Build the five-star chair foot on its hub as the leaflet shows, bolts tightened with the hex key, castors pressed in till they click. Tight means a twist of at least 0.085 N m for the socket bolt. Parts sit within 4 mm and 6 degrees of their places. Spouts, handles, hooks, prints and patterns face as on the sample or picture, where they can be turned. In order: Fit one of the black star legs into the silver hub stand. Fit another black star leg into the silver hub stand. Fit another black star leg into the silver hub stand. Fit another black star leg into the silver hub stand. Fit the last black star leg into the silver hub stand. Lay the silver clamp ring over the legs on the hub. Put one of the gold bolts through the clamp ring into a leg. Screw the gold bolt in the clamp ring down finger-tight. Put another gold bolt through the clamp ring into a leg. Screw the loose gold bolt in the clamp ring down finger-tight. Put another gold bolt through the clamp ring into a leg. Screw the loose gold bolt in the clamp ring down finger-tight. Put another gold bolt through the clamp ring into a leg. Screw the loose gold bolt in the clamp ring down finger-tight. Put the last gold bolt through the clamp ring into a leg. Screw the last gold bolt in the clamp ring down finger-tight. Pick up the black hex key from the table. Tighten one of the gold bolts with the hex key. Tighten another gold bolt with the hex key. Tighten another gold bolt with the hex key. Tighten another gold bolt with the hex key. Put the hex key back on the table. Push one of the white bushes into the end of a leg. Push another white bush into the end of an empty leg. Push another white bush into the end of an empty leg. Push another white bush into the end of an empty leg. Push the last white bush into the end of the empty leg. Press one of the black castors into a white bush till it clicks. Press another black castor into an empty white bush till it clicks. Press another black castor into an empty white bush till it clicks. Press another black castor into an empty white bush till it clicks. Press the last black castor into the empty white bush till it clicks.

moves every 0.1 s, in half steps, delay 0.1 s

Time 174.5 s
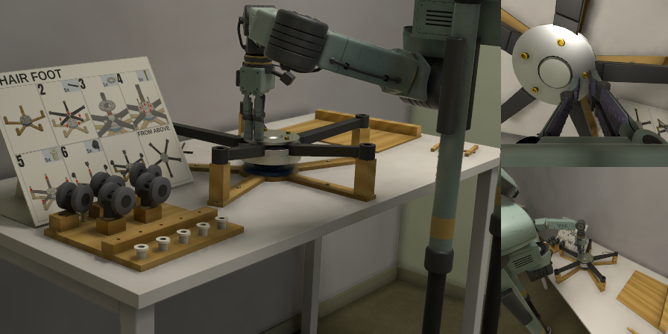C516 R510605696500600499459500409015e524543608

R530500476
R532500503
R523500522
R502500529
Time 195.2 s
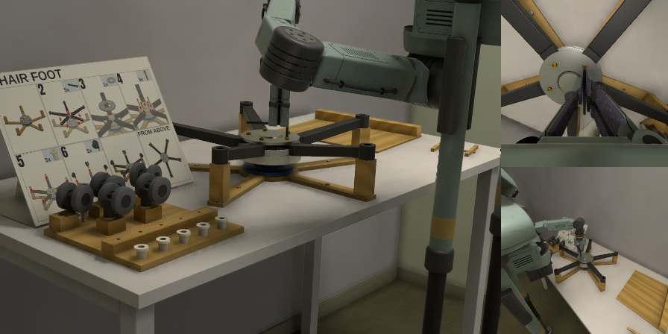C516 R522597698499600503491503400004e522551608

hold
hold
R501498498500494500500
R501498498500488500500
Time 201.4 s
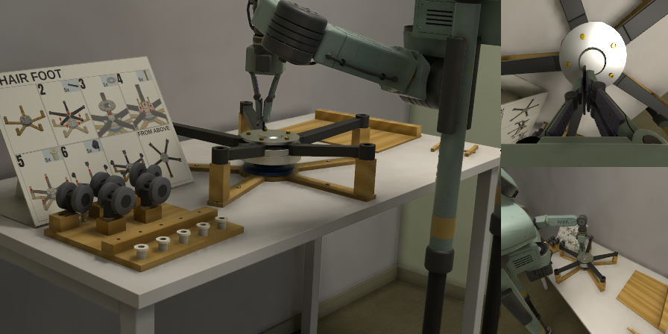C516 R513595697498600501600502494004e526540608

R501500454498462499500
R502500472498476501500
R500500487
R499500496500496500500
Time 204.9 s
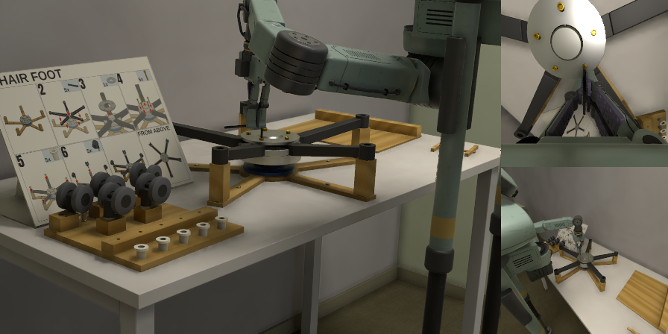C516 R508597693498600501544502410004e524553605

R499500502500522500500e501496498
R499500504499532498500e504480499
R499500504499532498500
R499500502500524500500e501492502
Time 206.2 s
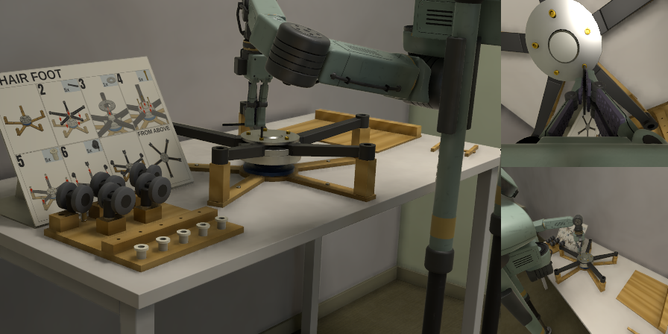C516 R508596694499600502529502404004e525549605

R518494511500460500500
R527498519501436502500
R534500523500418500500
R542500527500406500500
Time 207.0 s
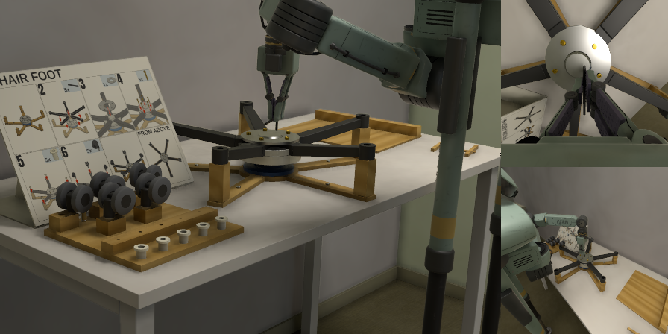C516 R521595702498600500598502478004e525535611

R539500526500406500500e481504533
R534500523500418500500e484500530
R529502519499432498500
R519500513499452498500e496488516
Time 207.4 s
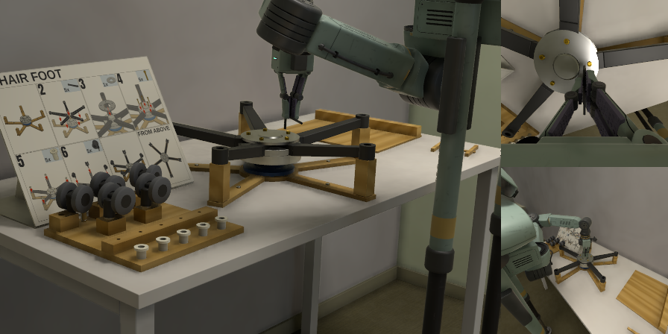C516 R530595708498600499590502544004e521535619

R512500507500470500500e495500510
R506500505502486499500e495508504
R502500501500494500500
hold
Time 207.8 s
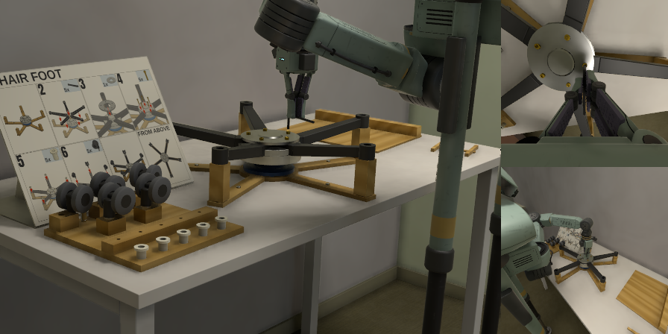C516 R531595709499600499583501556004e520535620

hold
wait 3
R500506500502500499500
R500510500
R500512500
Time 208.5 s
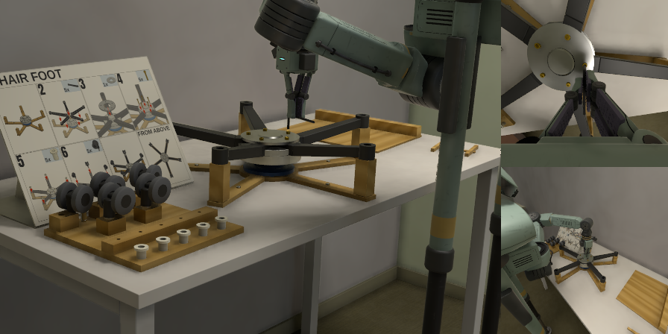C516 R531595709499600499583502556004e520535620

R500510500
hold
R500504500
hold
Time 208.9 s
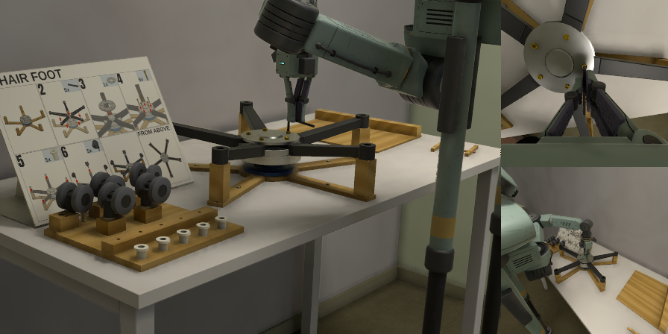C516 R531597709499600499583501556004e520536620

hold
R498500499499516498500
R495500497499536498500
R493500496500556500500
R491500497500568500500
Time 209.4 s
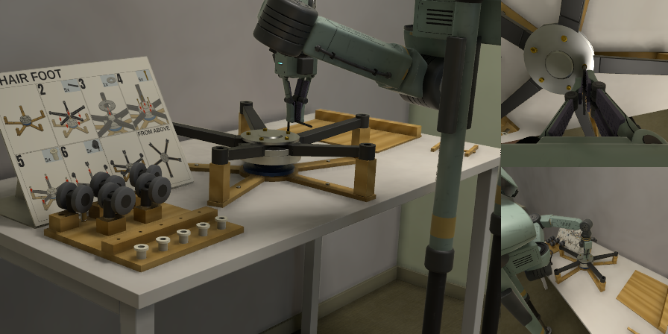C516 R531597709500600499589501546004e519538620

R489500497500574500500
R487500498500574500500
R487500500500574500500
R488500502500574500500
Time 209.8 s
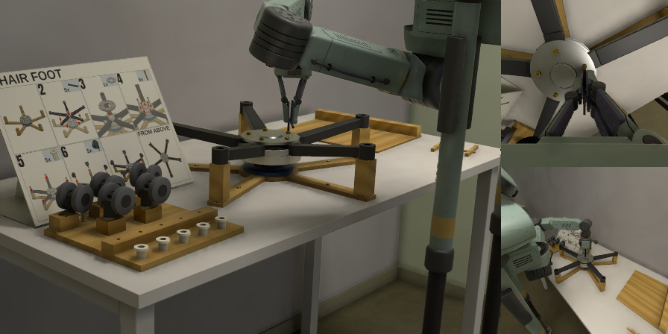C516 R529597708499600500600501498004e517545619

R489500503500576500500
R489500505500574500500e495514504
R490500507500576500500e499496504
R492500507500574500500e497502505
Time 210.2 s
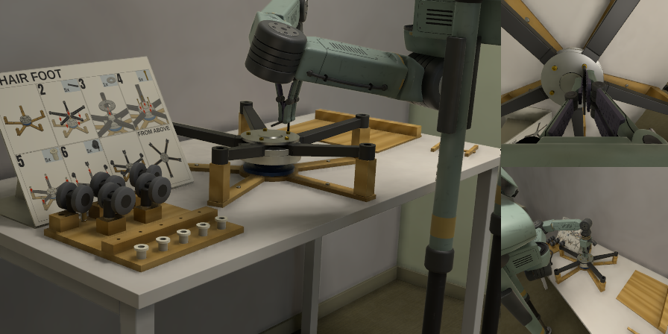C516 R526597709500600500582500443004e516549620

R492500509501574502500e492518509
R495500510500574500500e496500507
R495500510500572500500e500488506
R497500511500574500500e497496509
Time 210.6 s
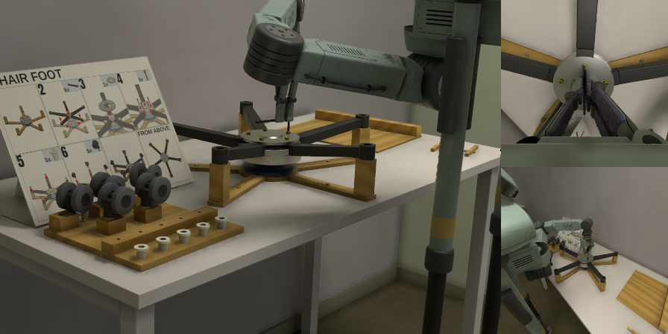C516 R524597711500600500542500409004e515549622

R497500511500574500500e491516513
R500500513500574500500e491514513
R502500512500574500500e498492507
R503500511500574500500e499486504
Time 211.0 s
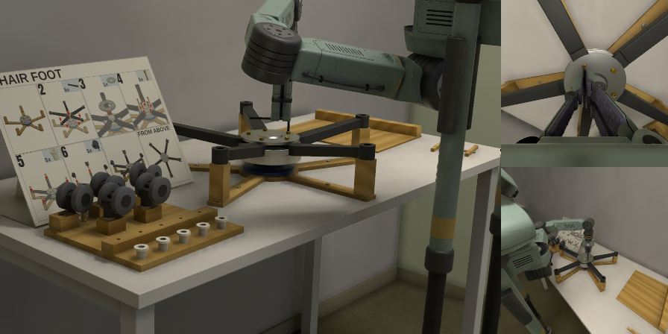C516 R524597713500600501497500400004e514551624

R505500511500574500500
R505500511499574498500
R507500510499574498500e495504510
R509500508501574498500e502486506
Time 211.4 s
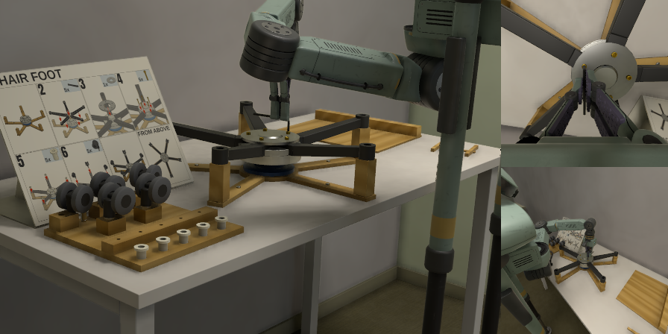C516 R524597715500600501447500415004e513551627

R511500507500576500500
R497500497500478500500e499510502
R494500493
hold
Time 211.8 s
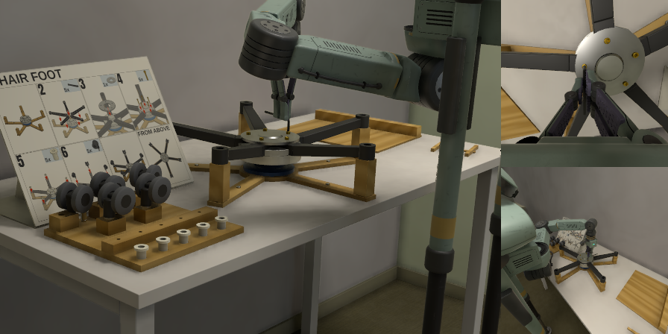C516 R525597716500600501432501426004e513551627

hold
hold
R502500499498512501500
R502500501498522501500
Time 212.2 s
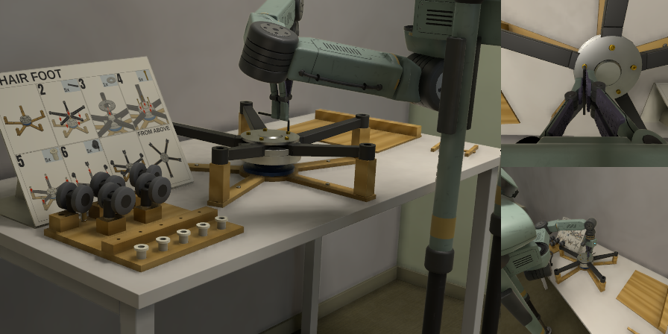C516 R525597716500600501434501425004e513551627

R504500501498528499500
R502500501499528498500
R502498499499520498500
R502498499
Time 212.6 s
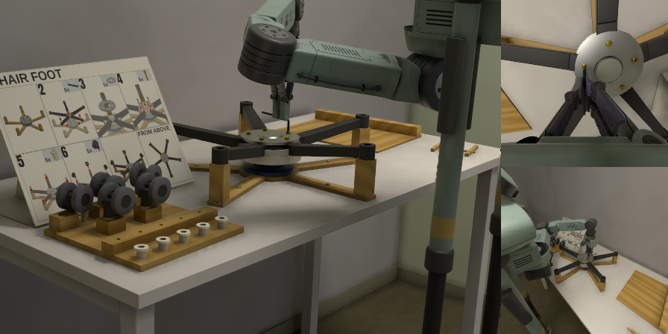C516 R525597717501600501421501438004e512553629

hold
hold
R499498496500494500500
R499498496500488500500
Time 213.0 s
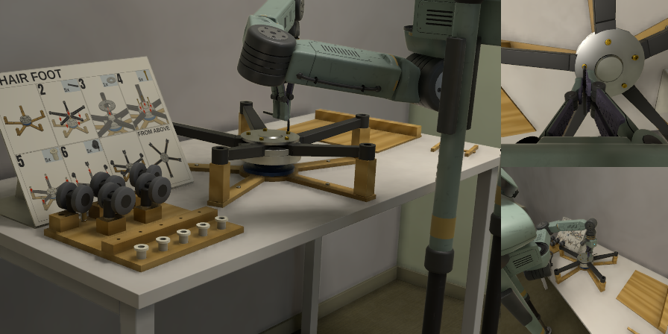C516 R525597717500600501421501438004e512553629

R499490496500488500500e507478494
R499482496498488501500e510458493
R496482495498472501500e516444489
R492492494500448500500e515458487
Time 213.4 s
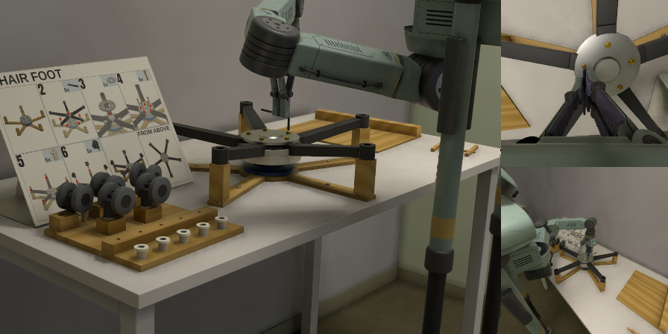C516 R525595716500600500430500429004e514546627

R486500489500424500500e518462482
R482502489500406500500e513480481
R481498487500396500500e512484484
R481498487500390500500e516474483
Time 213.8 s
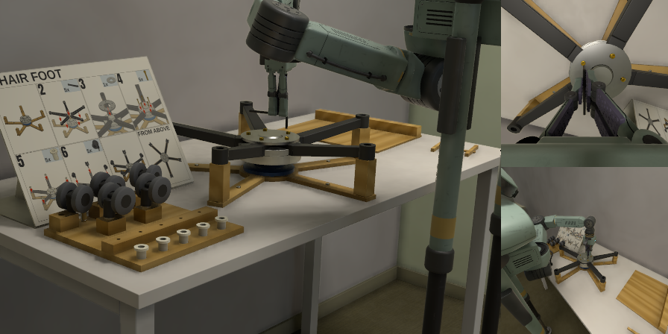C516 R522595714500600500474500403004e516541625

R479500485501388502500
R480500487501388502500e516474485
R481500487500388500500e505502488
R481500487500388500500e503506489
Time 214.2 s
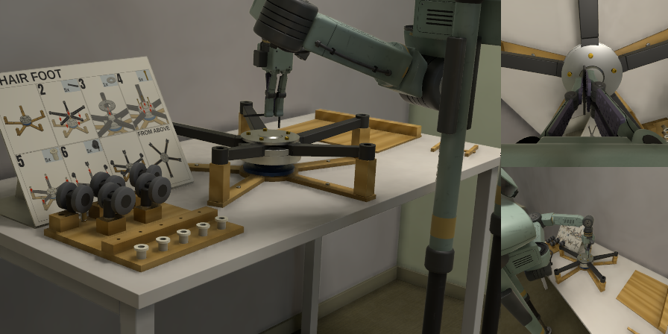C516 R518594711499600500551501414004e520536621

R479500485500386500500e507498488
R479500485501386502500e505502488
R481500485501386502500e507496489
R481500487498388501500e502506491
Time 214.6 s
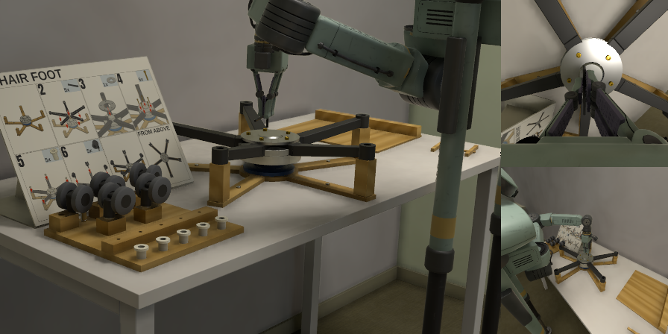C516 R514595708499600500597501477004e520536619

R481500487498392501500e503500491
R482502489500396500500
R484500490501412502500e506494492
R489498491501432502500e498514494
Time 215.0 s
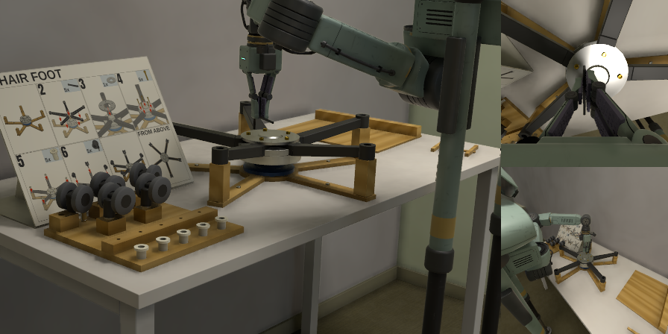C516 R510595706500600499587501549004e522536617

R492500494500452500500
R495500497500472500500
R498500499500486500500
hold
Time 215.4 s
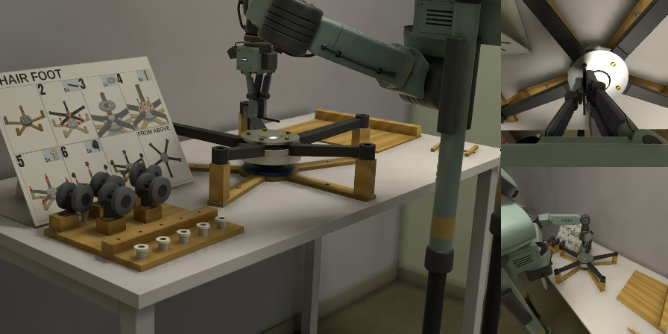C516 R509595705500600499568501573004e522537616

hold
hold
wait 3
R502504499
R502510501501500498500
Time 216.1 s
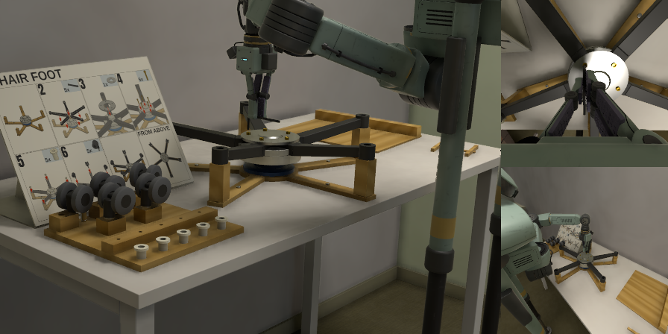C516 R509595705500600499568501574004e522537616

R501514502
R500512500
hold
hold
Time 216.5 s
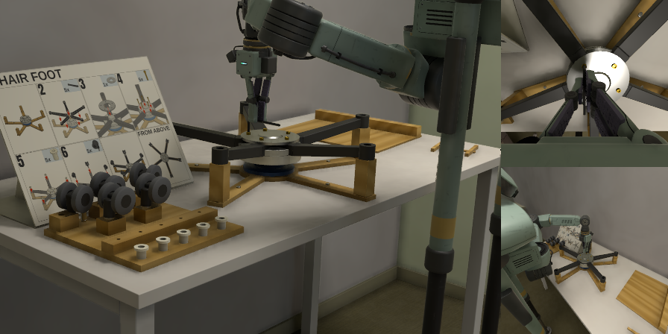C516 R509597705500600500568500574004e521538616

hold
R499502498500518500500
R496502495500538500500
R492502494499556498500
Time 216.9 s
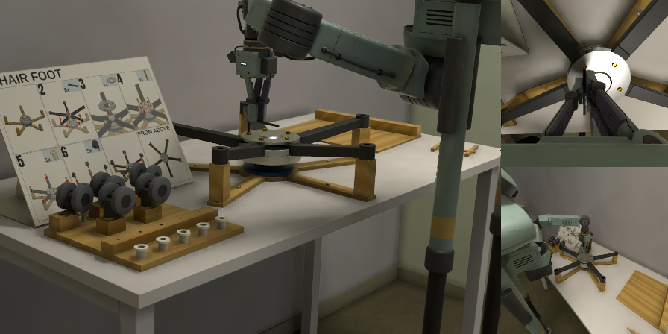C516 R509597705500600500573500568004e521538615

R490500495498566499500
R490500495498572501500
R490502495500574500500
R489502497500574500500
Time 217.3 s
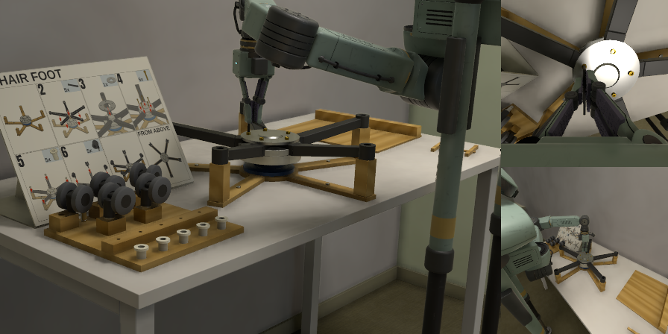C516 R507597703500600499596500528004e520543615

R489502499499574498500
R488500502500574500500
R488500502500574500500
R489500503500574500500
